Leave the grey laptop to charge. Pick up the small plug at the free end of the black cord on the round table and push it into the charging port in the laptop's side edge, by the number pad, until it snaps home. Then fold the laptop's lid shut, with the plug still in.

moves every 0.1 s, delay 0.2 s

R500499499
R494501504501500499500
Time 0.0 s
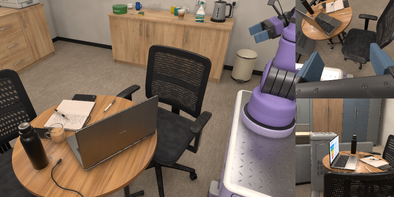C536 R615589491413548513516502599094e624484428

R483503513502501497494
R472505520502502496500
R464506524503503495496
R459508524503504494500
R456507522503504495496
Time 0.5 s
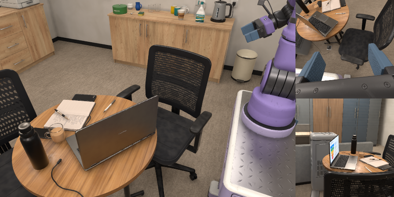C536 R604591500416552517519498598084e622484429

R455507519502504495500
R455507516501505495496
R453507512501505495500
R453507509501505495496
R452508506500505495500
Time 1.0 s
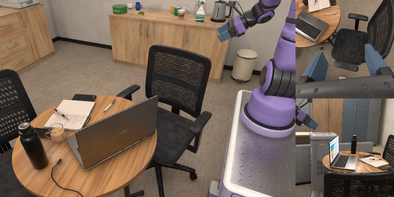C536 R579596510424560524526494596076e617484432

R453508502499505495496
R453508499499504495500
R453508496499504495496
R452509493499505495500
R453510491498505495497e490504516
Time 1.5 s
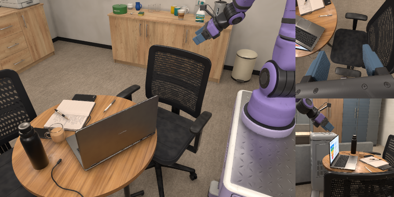C536 R552601512432567529533493594064e612485438

R453510488498504495500
R456509486498503495497
R458508483498503495500
R466506485498503496500
R469506485498502496497
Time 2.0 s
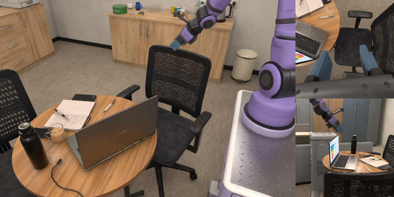C536 R526607506441575531539493592058e604488446

R471506485499502497500
R472505484499502497500
R473504483499502497497
R473504483499502497500
R472504481498502497500
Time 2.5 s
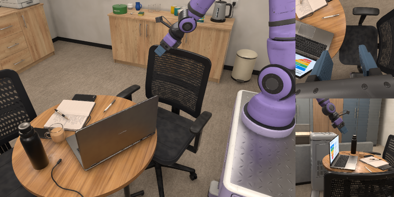C536 R510611498448580530543493590052e590490444

R472505481498502497500
R470505478499501497500
R466506473499501497495
R465506471498502497500
R465506469498502496500e474509489
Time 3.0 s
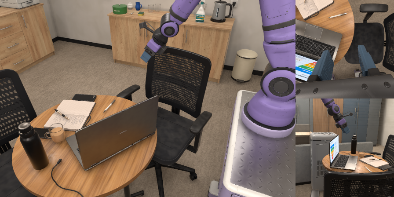C536 R492614486454584529545494589047e574493437

R465506467498501496500e477510494
R464506465499501497496e477510495
R466505464499501498500e477511493
R466505463498501498500e477511491
R467505461498501498500
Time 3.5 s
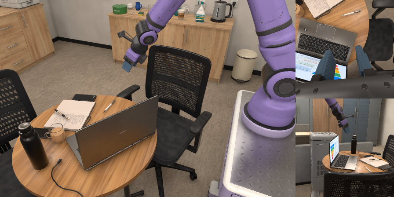C536 R472618468460587527547494588043e561498432

R469505461498501498497
R470504461498500498500
R471504460498500498500
R472504459498500499500
R472504458497500499497
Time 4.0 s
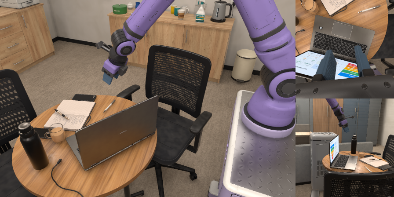C536 R454622447464590524548495588040e549505426

R473504457497500499500e480515496
R474504456498500499500e480516497
R476504457498500499500e480517492
R477505457497499499500e480517487
R484517465e480518486
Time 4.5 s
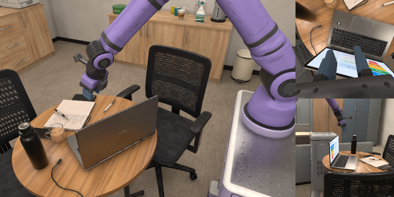C536 R439625423467592520548498588037e537513422

R494533480499500500497
R501539490499500501497
R503534494
R503521497
R502508499
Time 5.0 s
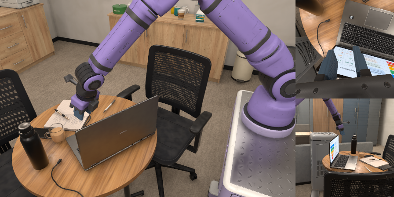C536 R435641412467593518548500588034e528523416

hold
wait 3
R502498501
R502497501
hold
hold
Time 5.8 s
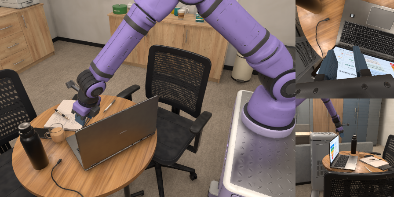C536 R435643412467593518547500588034e527524415

R502500498
R507502490
R513503481
R517503477
R518503477
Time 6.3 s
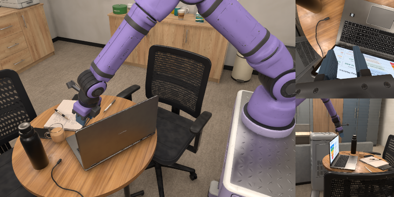C536 R437643409467593517547500588034e528523412

R519505476
R519506477
R518507477
R518508478e505500475
R517510479
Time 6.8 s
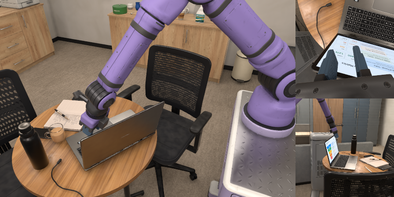C536 R446646397467593517548500588034e531521401

R517511479
R516511481
R513509485
R508505492
hold
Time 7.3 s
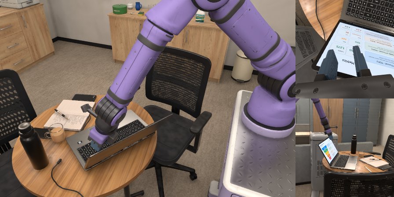C536 R455653386467593518548500588034e533522389

hold
R489494508501499501500
R476490516501498502500
R466492522501497503500
R461497526502496504500
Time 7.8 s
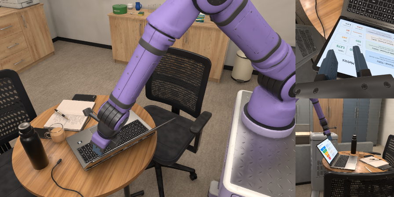C536 R452652387466592518547500588034e531523392

R459508527502495505500
R460516525502495505500
R460522524502496505500
R461524524502496505500
R462525524502496505500
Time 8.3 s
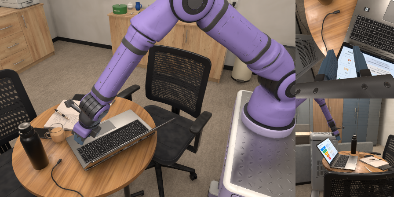C536 R431656400458589518540500592034e520535400

R464523523502496505500
R469519519501496505500e483531507
R476514515501497504500e487525506
R488507507e493514503
R497502502500499501500e497506500
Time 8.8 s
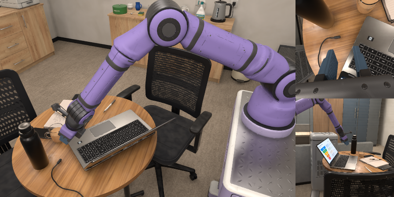C536 R411669413450585518533500594034e509552406

hold
hold
hold
hold
R501499499
hold
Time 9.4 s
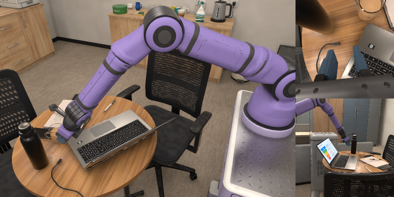C536 R409670414448584517532500595034e509553406

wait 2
R491509496501500503500
R481520493502499505500
R476529490503499506500
R475529492502499508500
R480528492502499507500
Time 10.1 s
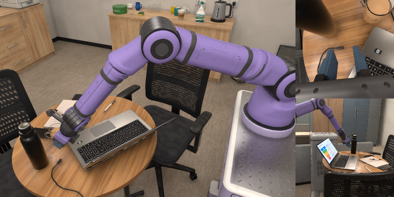C536 R402678411443580519531500595034e505564399

R486526495502500505500
R493524497
R498519499
R500510501
hold
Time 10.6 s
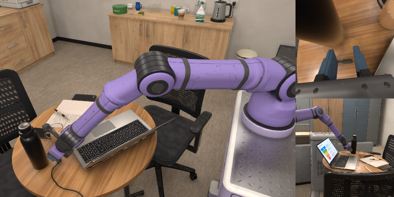C536 R395692409438576520531500595034e503583390

R501499500
hold
hold
R501498499
R502501499
R502505500500499500500
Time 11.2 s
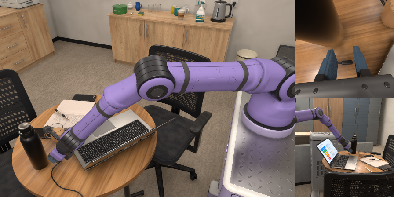C536 R395693409438576520531500595034e503584389

R502507500
R502506500
R502505499
hold
hold
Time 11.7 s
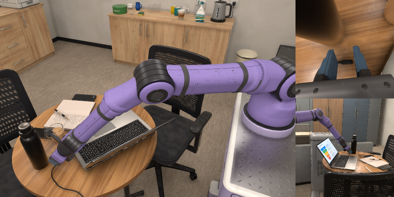C536 R396697408438576520530500595034e503587388

R501498500500500501497
hold
R501499500500500500497
hold
R501498500500500500497
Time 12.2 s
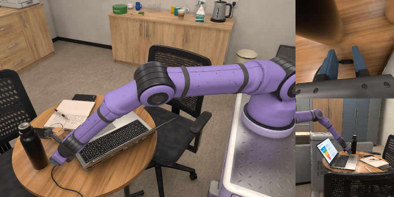C536 R396697408437575520530500595028e503587387

R501498500
R501498500500500500497
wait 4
R501499501
hold
hold
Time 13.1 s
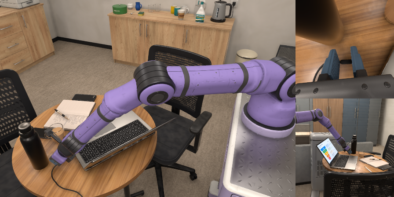C536 R396697408438576520530500595026e503587388

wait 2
R506496498500494500500
R513493495500488500500
R516492493500485500500
R516494493500483499500e504488492
R515495495500483498500
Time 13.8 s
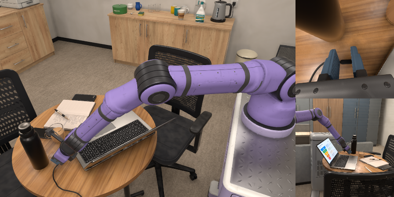C536 R399696407436576512518500598026e505583382

R514496497499483498500
R513497497500483497500
R512497498500483497500
R511499498501483496500e497494514
R509500498501483495500e497497513
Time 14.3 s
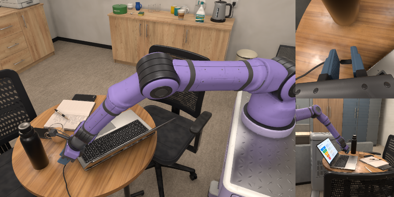C536 R407694404438578492486499599026e505577386

R508500498501483494500e497500511
R507501500502484494500
R506502500503484493500
R506503499504485493500
R504504499505487493500
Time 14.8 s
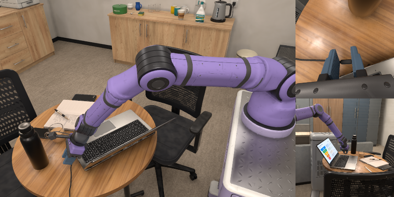C536 R411695404452584476455500589026e504577391

R503504500504489494500
R502502500502494497500
hold
R501499500
hold
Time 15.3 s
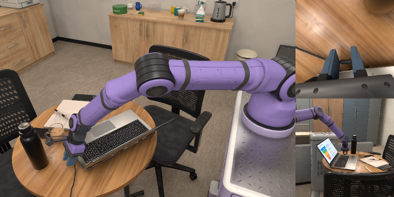C536 R412697403465590473439500580026e503581389

hold
hold
hold
hold
hold
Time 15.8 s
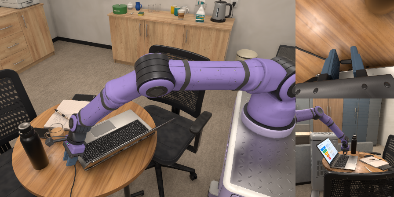C536 R412697403465590473440500580026e503582390

R501500500
R500503500
R500506499
R499506498
R499505498
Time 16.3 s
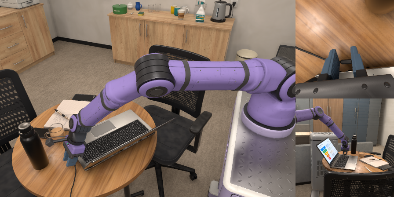C536 R412698403465590473440500580026e503583390

R499505498
R499503498
R499502497
R498503497
R498503496
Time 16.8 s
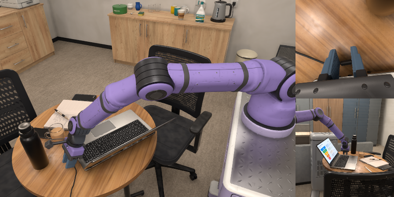C536 R411700403465590474440500580026e503585390

R498503496500500500500
R497502496
R497502496
R497502496
R497502496
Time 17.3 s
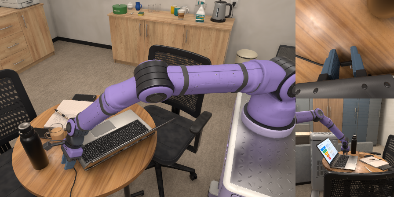C536 R410701402466590474439500580026e502587389

R497503496
R497503496
R497503496
R497503496
hold
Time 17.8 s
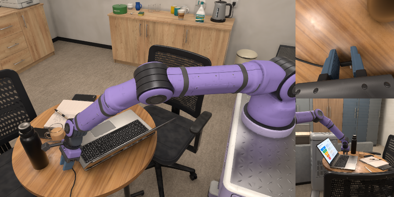C536 R408701401466590474439500580026e502588389

hold
hold
hold
hold
R499502498499500501490
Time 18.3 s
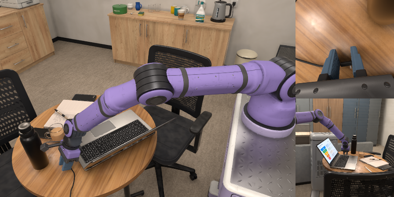C536 R408701400466590474439500580026e502589389

R499498503499500501490
R498494509499500502490
R497494518
R496495522499500502500
R496497520
R498498514499500501500
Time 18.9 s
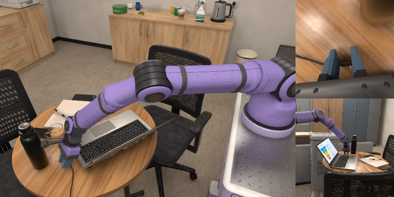C536 R407700406464589473439500579025e501588394

R500499508
hold
hold
hold
hold
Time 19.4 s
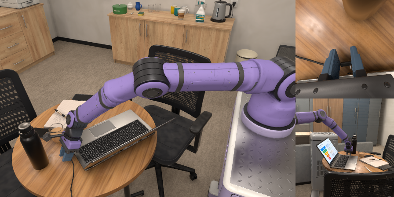C536 R405699411463588471440500580025e501588398

hold
hold
hold
hold
hold
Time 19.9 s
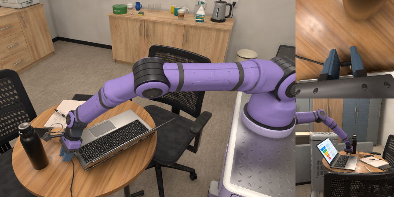C536 R405699411463588472440500580025e501588398

hold
hold
R505499500502500499500
R508500501503500497500
R507500502503500497500
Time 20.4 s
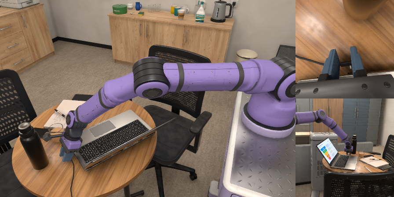C536 R406699411463589472440500580025e501588397

R505500503502500497500
R504499502502500498500
R504500503502500498500
R505500505502500497500
R507500506503500496500
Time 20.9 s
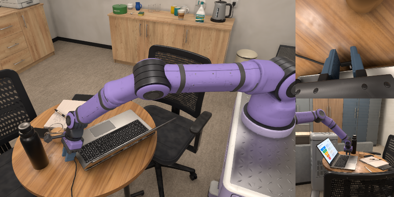C536 R408700412468591476439499580025e501588394

R507500506
hold
hold
hold
hold
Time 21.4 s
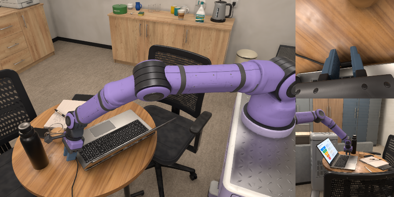C536 R410700412470593478439500579025e501588393

hold
hold
R502499502501500499510
R501497500501500499511
R501488499
R503478497e503486492
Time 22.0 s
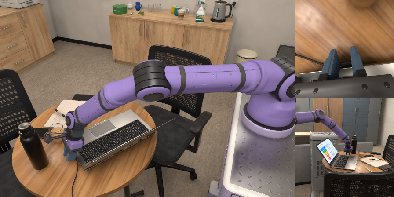C536 R409700413471593478439499580035e501588393

R508470496501498500497
R515466493501497500493
R522461492501497500500
R526458492502496500496
R527457491502495500500e519456483
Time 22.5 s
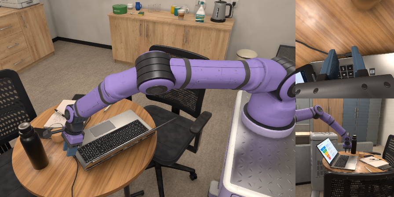C536 R414686411471593479437498578029e506572388

R527457491502495500496
R528456491503495500500
R529458490503495500495
R533464485502495500500
R537471481503494500495
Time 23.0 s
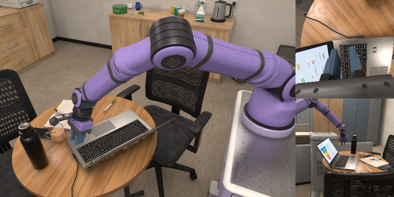C536 R428663406472594481431494572016e517547380

R540477477503493500500e530468482
R541481475503493500497
R541483475503493500500
R542482474503493500494
R541483474504494500500
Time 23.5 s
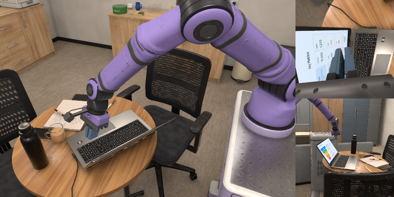C536 R449650394474595482423490563006e534528372

R542485472503494500500e534477485
R538493469502496500500
R534503466501498500500
R525520473
R514532485
